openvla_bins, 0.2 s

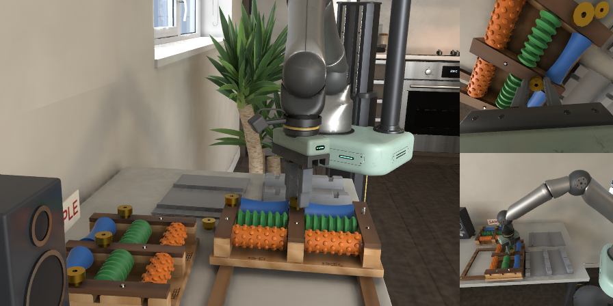R 123 81 937, -2 97 26, -48 -24 85, 26. Base. Camera 409, 2 -97 -26

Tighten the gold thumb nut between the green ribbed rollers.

128 128 128 127 186 143 1 128 128 128
